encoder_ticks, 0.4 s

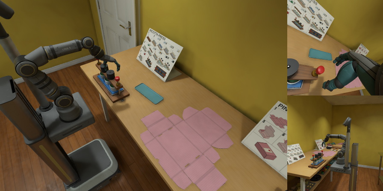R joints 6 -27 7 119 -20 58 41, 380 -32 1146, 1 0 -100, 83 -55 1, 60, tips 13 3 104, 20 75 106, 6 76 105. Torso joints 539. Base. Camera 47 -860 1780, 40 58 -71, 82 -57 0
2119,1740,2130,3399,1820,2707,2514,60,13,3,104,20,75,106,6,76,105,539,0,0,2048

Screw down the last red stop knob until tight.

2107,1728,2108,3387,1835,2717,2467,60,13,3,104,21,76,105,6,76,105,539,0,0,2048
